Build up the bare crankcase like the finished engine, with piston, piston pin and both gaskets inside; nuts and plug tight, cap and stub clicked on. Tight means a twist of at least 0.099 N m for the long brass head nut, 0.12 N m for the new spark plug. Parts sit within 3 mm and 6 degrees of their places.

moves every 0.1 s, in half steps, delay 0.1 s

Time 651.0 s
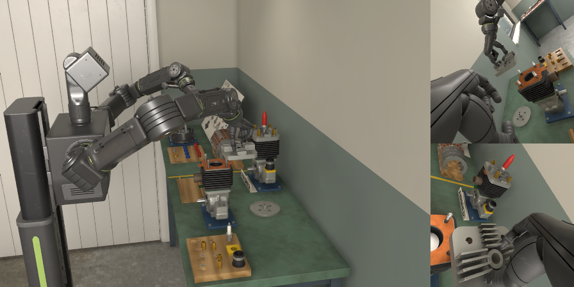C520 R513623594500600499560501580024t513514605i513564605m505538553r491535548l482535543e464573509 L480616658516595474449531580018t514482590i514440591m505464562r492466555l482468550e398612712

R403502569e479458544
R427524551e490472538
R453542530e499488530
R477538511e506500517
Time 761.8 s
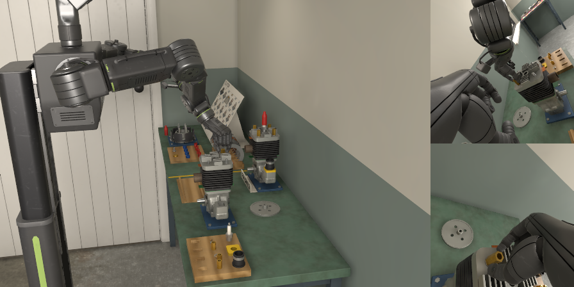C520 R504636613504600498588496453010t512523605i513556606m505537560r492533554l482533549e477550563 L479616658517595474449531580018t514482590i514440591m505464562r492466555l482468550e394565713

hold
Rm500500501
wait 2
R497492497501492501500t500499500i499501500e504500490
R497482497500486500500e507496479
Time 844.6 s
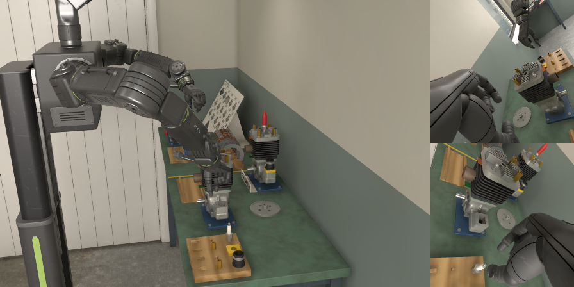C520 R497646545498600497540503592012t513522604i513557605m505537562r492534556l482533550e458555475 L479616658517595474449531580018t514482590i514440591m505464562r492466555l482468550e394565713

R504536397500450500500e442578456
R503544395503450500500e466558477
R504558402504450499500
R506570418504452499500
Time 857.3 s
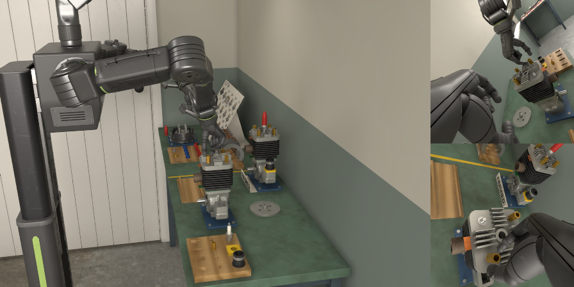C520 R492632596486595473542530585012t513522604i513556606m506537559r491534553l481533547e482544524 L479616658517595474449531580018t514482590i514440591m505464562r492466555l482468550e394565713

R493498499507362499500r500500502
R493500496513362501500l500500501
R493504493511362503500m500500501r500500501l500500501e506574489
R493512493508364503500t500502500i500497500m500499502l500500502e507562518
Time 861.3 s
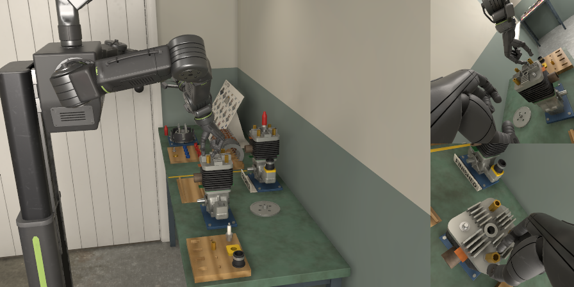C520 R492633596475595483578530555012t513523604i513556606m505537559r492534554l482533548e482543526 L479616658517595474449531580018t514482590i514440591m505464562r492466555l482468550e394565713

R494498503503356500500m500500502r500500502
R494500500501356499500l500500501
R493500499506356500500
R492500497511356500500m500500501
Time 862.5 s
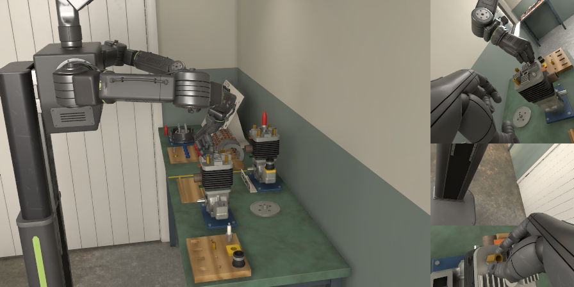C520 R491635596520597487417524550005t513526605i513549606m505537562r492534556l482533550e483563525 L479616658517595474449531580018t514482590i514440591m505464562r492466555l482468550e394565713

Rt502519493i504481492m500500497
R497498497500504500500i503482492l501500498
R499498499500538500500t502518493m500500497r500500498l501501498
R501498499500582500500i503482492r500500498e497482472
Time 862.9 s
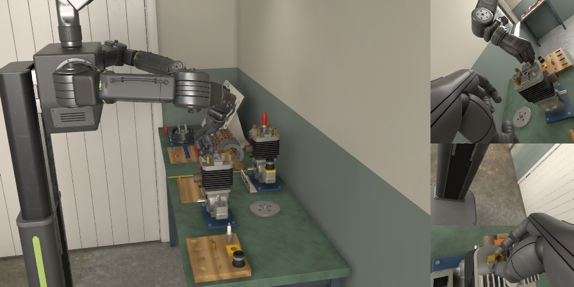C520 R492635596519597486420524555002t511527604i518547606m505537559r492534553l483533547e483563525 L479616658517595474449531580018t514482590i514440591m505464562r492466555l482468550e394565713

R501498499499618499500t504518493m500500497r500500498l500500498
R503498497501634499500
R504498499501636499500t509517494m500500498r500500498l500500498e494446483
R504498499501638499500t511517494m500500498r500500498
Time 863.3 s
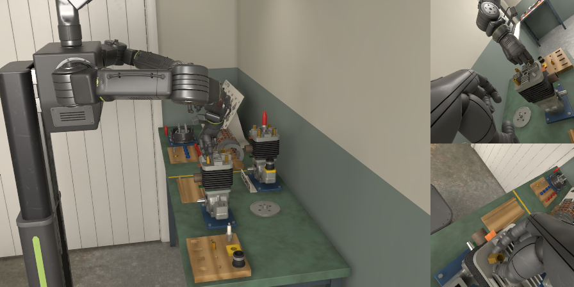C520 R492635596505597476477525594000t508529603i518547605m505537556r492533551l482533545e482556519 L479616658517595474449531580018t514482590i514440591m505464562r492466555l482468550e394565713

R506498497501638499500
R504498496501638499500t511517494i499482492m500500498r500501498l500501499
R503498494501636499500
R503498492501638499500e504510518
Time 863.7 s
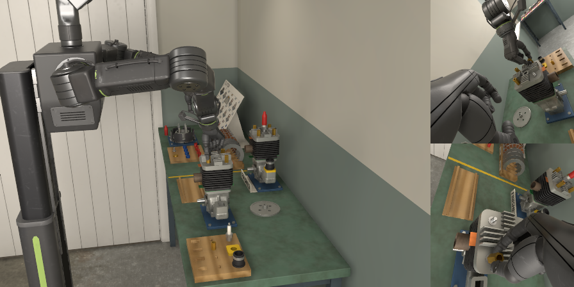C520 R492635596486597480553525581002t512528604i516548606m505537554r492534548l482534544e482549520 L479616658517595474449531580018t514482590i514440591m505464562r492466555l482468550e394565713

R501498490501638499500e506516525
R500498492500638497500t507518493i501482492m500501499r499501499l500501499e507516538
R497498492499638499500
R496498493499638499500e506498565
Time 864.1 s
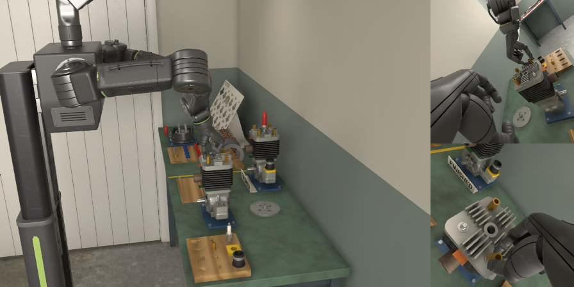C520 R493635595476597497596524516003t515528604i517548606m505538553r492535547l482535543e483551525 L479616658517595474449531580018t514482590i514440591m505464562r492466555l482468550e394565713

R496498493499638499500t504518493i500481491r500501499e502478581
R494498494499634499500t504515495i499481492e497470582
R496498496497604500500t501507498i499493498e496480561
R496498496497562500500t499500500i503501500r500499500
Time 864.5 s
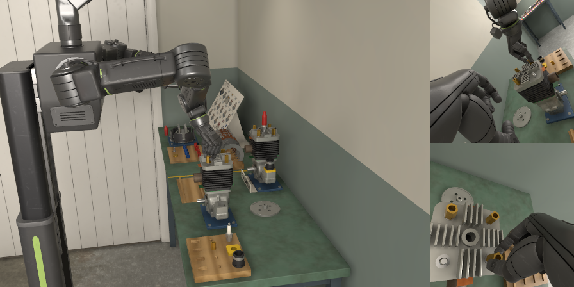C520 R492635595481597515579524444004t516527604i515549606m505538552r492536547l482535543e483548537 L479616658517595474449531580018t514482590i514440591m505464562r492466555l482468550e394565713

R497490497499512501500t499499500i502501500
R499482499500472500500t501498500i502501500
R501480501501430504500t501498500i501502500
R501486501504396510500t500496500i500504500m500500501r500500501e497482455
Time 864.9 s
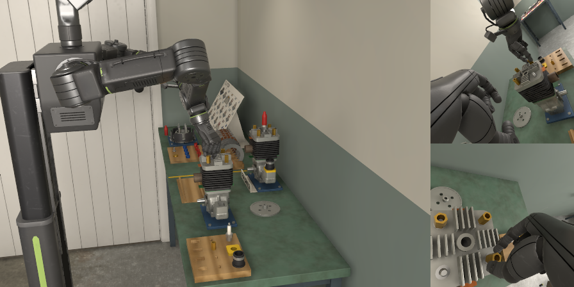C520 R492633595479597513583524450007t516525605i518551606m505538552r492535547l482535543e482546536 L479616658517595474449531580018t514482590i514440591m505464562r492466555l482468550e394565713

R500494503504372510500t499497500i499506499m500499504r500498502l500499501e497488449
R500498503503362506500t498498500i497504500m500498506r500499505l501498504
R500500503501360501500t498500500i497502500m500499506l500499503e496494459
R497500503500360500500t498500500i497500500m500500505r500501505l500499505
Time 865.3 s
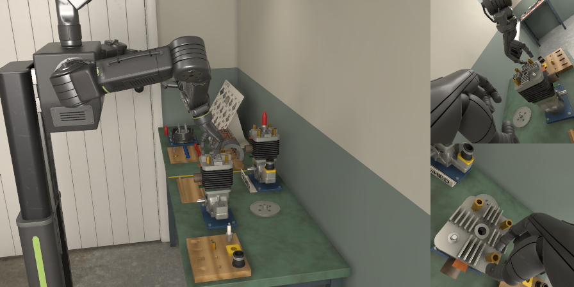C520 R492633595472596493593529523012t514522605i515557606m505536558r492533551l482534546e482544528 L479616658517595474449531580018t514482590i514440591m505464562r492466555l482468550e394565713

R496498504500360500500i498500499m500500504
R493498504501360501500r500501503l500499503e499504479
R492498503501360501500r500500502e501516482
R493498501503360500500i499500500m500500501e504532482
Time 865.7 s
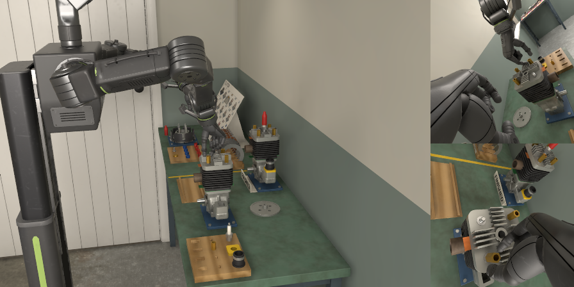C520 R492633596486595473545530584012t513522605i513556605m505536562r492534555l482533549e481544524 L479616658517595474449531580018t514482590i514440591m505464562r492466555l482468550e394565713

R493498499507360499500l501500501
R493500496511360500500
R493506493511360503500
R493512493508360503500t500502500i500499500e507568516
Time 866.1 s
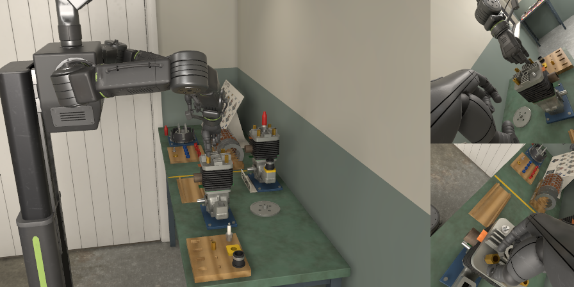C520 R492633596508597475467526591012t513522605i513557605m505536562r492534555l482533550e483555520 L479616658517595474449531580018t514482590i514440591m505464562r492466555l482468550e394565713

R493514496504376501500t500506500i501495500
R493512499501400501500
R494508497500438500500t499505500i500495500
R497504497500470500500t499500500i500495500
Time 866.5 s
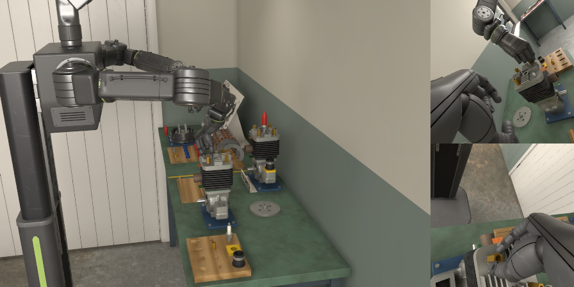C520 R491635596519597486419524554006t513526605i513552605m505536562r492534555l482533550e483562525 L479616658517595474449531580018t514482590i514440591m505464562r492466555l482468550e394565713

Rt500500499i500495500
R497498497
Rt501509498i501495498m500500499
R500498497500502500500t501516495i502489495m500500497r500500498l500500498
R500500497500536500500t502522493i503484493
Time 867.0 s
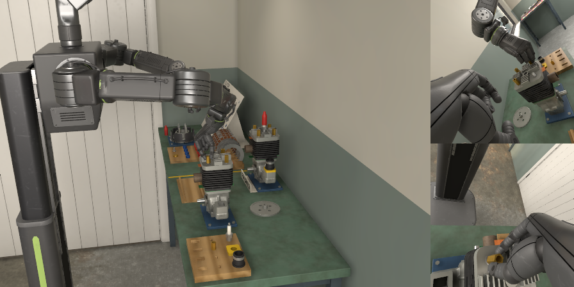C520 R491635596520597487417524551004t513526605i513549605m505536562r492534555l482533550e483562525 L479616658517595474449531580018t514482590i514440591m505464562r492466555l482468550e394565713

R501500499500580500500t501520493m500500497r500500497e497482472
R503498500501616499500i503484493m500500497l501500498
R503498500501630499500t503518493r500500498e493450467
R504498499503634500500m500500497r500500498l500500498
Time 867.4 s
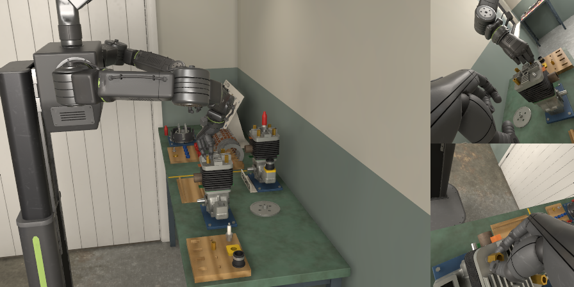C520 R492635596512597479449524583002t511528604i514549605m505537558r492534552l483533547e483558520 L479616658517595474449531580018t514482590i514440591m505464562r492466555l482468550e394564713

R504498499503634500500
R506498497503634500500m500500497r500500498l500500498e496458501
R504498496503634500500
R503498494503634500500t504517494m500500498r500500498l500501498
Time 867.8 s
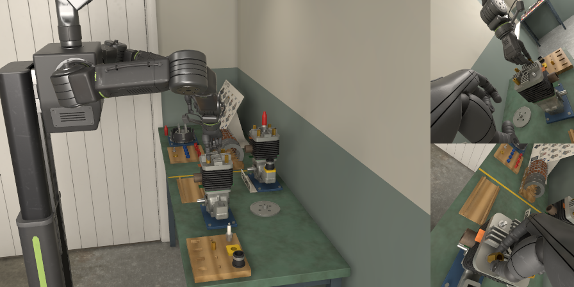C520 R492635596494597477524524594002t511529604i514549605m506537555r492534550l482533545e482549519 L479616658517595474449531580018t514482590i514440591m505464562r492466555l482468550e394565713

R503498494503636497500
R501498493503636497500
R501498493500636497500t504517494m500501499r500501499l500501499e509522537
R500498492500636497500e509508554
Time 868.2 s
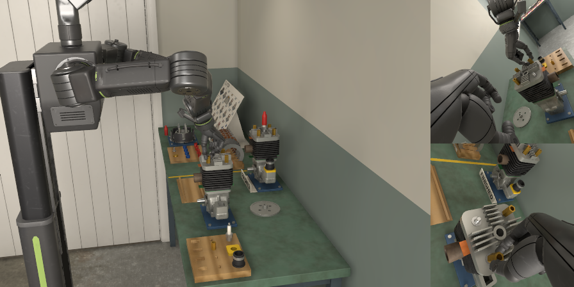C520 R492635596480597490585522548002t512529604i514550605m506537554r492534549l482534544e483553521 L479616658517595474449531580018t514482590i514440591m505464562r492466555l482468550e394565713

R499498493499634499500e504474583
R497500492500634497500r499501499e499454595
R497498492500632497500t503515495i502486495e496464589
R496498493499602499500t501506498i500494498r500500499e496482561
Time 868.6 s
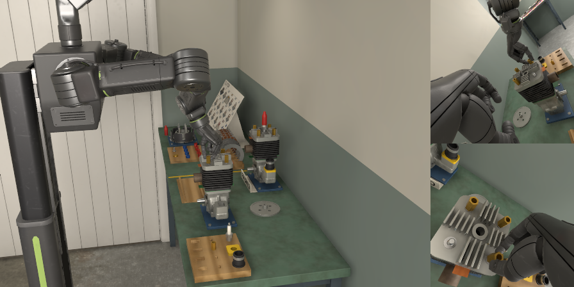C520 R492635595479598507594522472002t513529604i514549605m506538553r492535548l482535543e483548535 L479616658517595474449531580018t514482590i514440591m505464562r492466555l482468550e394565713

R497498494499560499500t500500499i500501500r501499501e497494537
R499490496500510500500t500499500i500501500
R500482497500472500500t500499500i500502500
R500480500501430504500t500499500i500502500e497476469
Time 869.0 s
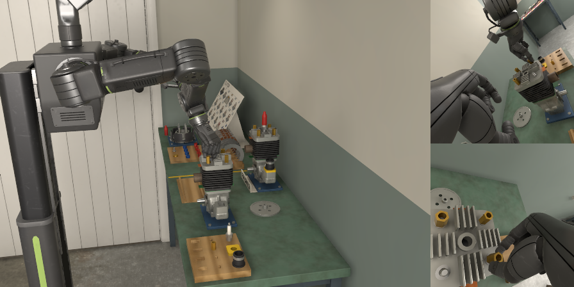C520 R492635595483598513580521443006t513526604i514551605m506538553r492534548l482535543e482546538 L479616658517595474449531580018t514482590i514440591m505464562r492466555l482468550e394565713

R501488501504396510500t500497500i500504500e497482452
R500496503503374511500m500499503r500500501l500500501e497486443
R500498503501366507500t500497500i499503500m500500505l500499503
R499498504501364501500m500500505r499500504
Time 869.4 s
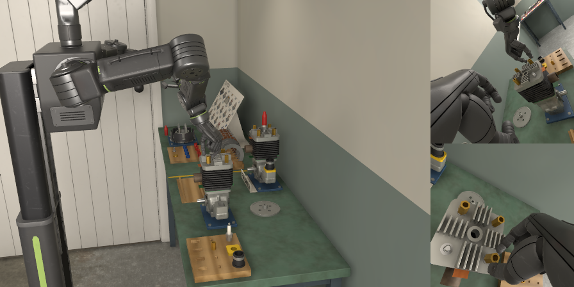C520 R492633595474597500597526499010t512524605i514554605m506537554r492534549l482535544e482543530 L479616658517595474449531580018t514482590i514440591m505464562r492466555l482468550e394565713

R496498504501362501500m500500505l500499505e497508449
R493498504501362501500m500499504e498520453
R494498503503362500500r500500502
R494500503503364500500m500500502r500500502l501499502
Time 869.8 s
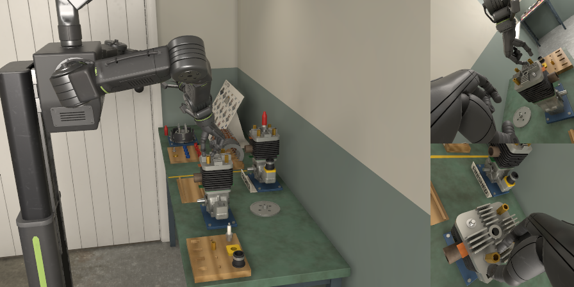C520 R492633596481596480566527570011t512523604i513556605m506536560r492534553l482533549e481545523 L479616658517595474449531580018t514482590i514440591m505464562r492466555l482468550e394565713

R494500500503364500500l500500501
R493498499506364500500r500500502l500500501
R492498497513362501500
R492504494511362503500e506578494
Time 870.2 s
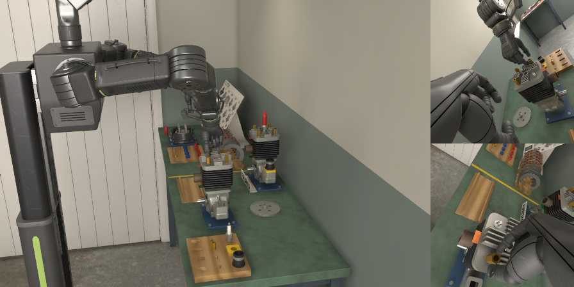C520 R492633596501597474495526596011t512523604i513556605m506537562r492534555l482533550e482553519 L479616658517595474449531580018t514482590i514440591m505464562r492466555l482468550e394565713

R493512493508364503500t500502500i500499500e507566521
R494514494504380501500t500505500i500496500e507546538
R494512497503404500500e506532537
R496506499501438501500t500504500i500496500e504518533
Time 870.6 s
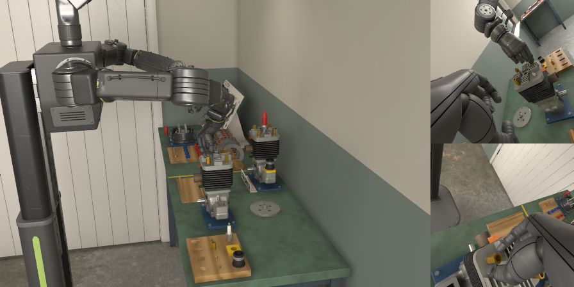C520 R491635595515598485428521567008t512525604i513554605m506537562r492534555l482533550e483562523 L479616658517595474449531580018t514482590i514440591m505464562r492466555l482468550e394565713

R497502497500468500500i500496500
Rt500499500i500496500
R497500497i500495500m500500501
Rt500505499i500497499
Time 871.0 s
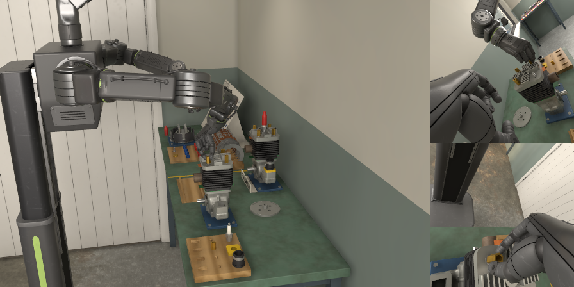C520 R491635596517598489416521551005t512526605i513550606m506537562r492534555l482533550e483563525 L479616658517595474449531580018t514482590i514440591m505464562r492466555l482468550e394564713

R499500499500504500500t501512497i501491497m500500499r500500499l501500498
R501500499500538500500t502518494i503486493m500500497r500500497
R501500499500580500500t502519493i503484493
R503498500501616499500t502519493i503484493m500500497l500500498e493472456 Le501500501
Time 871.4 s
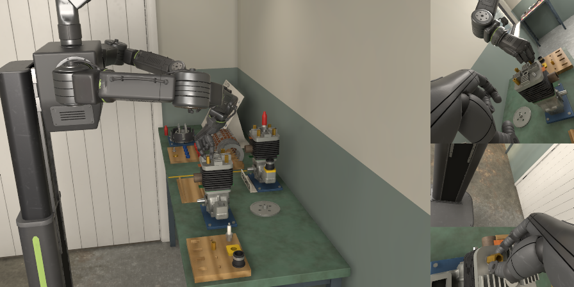C520 R492635596516598486423521560003t512527604i514548605m506537560r492534554l482533549e483562523 L479616658517595474449531580018t514482590i514440591m505464562r492466555l482468550e394564713

R503498500501630499500m500500497r500500498
R504498499503632500500r500500498l500500498e493436479
R503498497503630500500m500500497r500500498e494438494
R504498496503630500500e494458492
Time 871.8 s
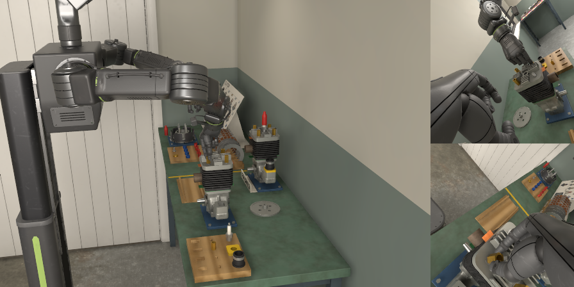C520 R492635596503598479485521597002t511528604i514549605m506537557r492534551l482533547e482553518 L479616658517595474449531580018t514482590i514440591m505464562r492466555l482468550e394564713

R503498494503630500500t504517494m500500497r500500498l501501498
R503500494503634500500
R501498493503634497500
R501500493501636496500m500501498r500501498l500500498
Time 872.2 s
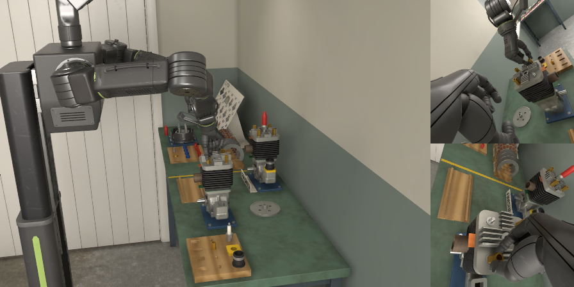C520 R492635596487598484557521579002t512529604i514549605m506537554r492534549l483534545e482553517 L479616658517595474449531580018t514482590i514440591m505464562r492466555l482468550e394565713

R500498492500636497500e510518544
R499498493500636497500e510494569
R497498492499636499500e506456596
R496500493499634499500e499440612
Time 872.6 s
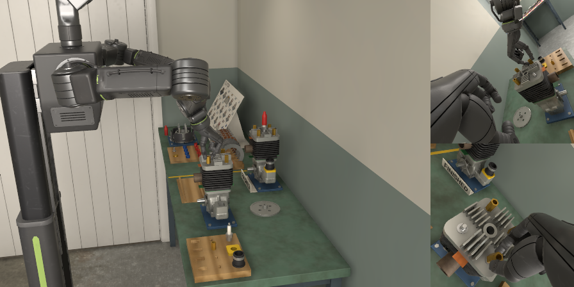C520 R492635595481598498597519513002t513528604i514549605m506538553r492535548l482534543e483553527 L479616658517595474449531580018t514482590i514440591m505464562r492466555l482468550e394565713

R496498493499634499500t503516494i502485494r500501499l500501500e495452605
R496498493499606499500t501507498i500493498e494476574
R496498493499566499500t500499500i500501500r500499500l500499500e497496540
R497492494499514499500r500499501l500499500e497492514
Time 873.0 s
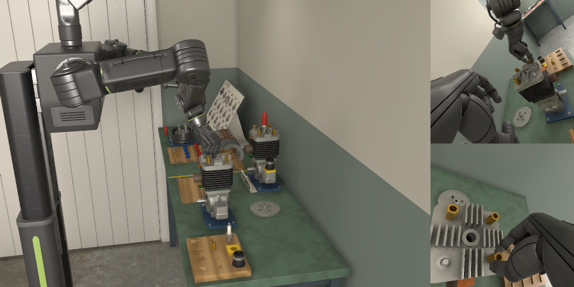C520 R492635595485598511582519445003t512528604i514550605m506538553r492536547l482535543e482547540 L479616658517595474449531580018t514482590i514440591m505464562r492466555l482468550e394564713

R499484496500476500500t500498500i500501500
R500482500501434504500t500498500i500502500
R501486501504400510500t500497500i500504500e497478449
R501494504503376511500e497484441
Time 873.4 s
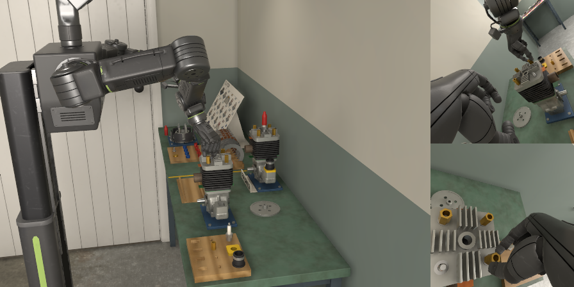C520 R492633595482598508590519460007t512525604i514552605m506538553r492534548l482534543e482544536 L479616658517595474449531580018t514482590i514440591m505464562r492466555l482468550e394564713

R500496503501366507500m500500501
R497498503501362501500i499502500m500499504r500500503l500499503e498510434
R497498503503362500500m500500505r500499503
R496500501503362500500m500500505r499501504l501499505e498524442
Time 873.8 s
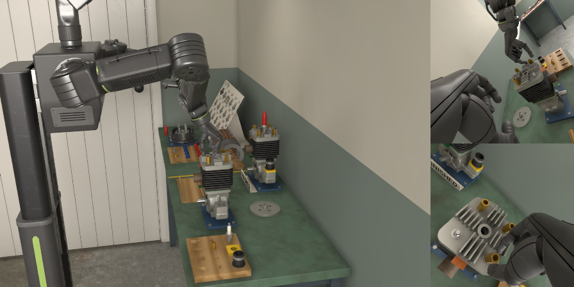C520 R492633595478597491590524536010t512523604i514555605m506537555r492534549l482533544e482543526 L479616658517595474449531580018t514482590i514440591m505464562r492466555l482468550e394564713

R496500501501364501500t500499500m499500505r500500504
R493500501500364500500i499500500
R494498503503364500500m500499503r500499503l500500501
R494498500508364500500m500500502l500500501
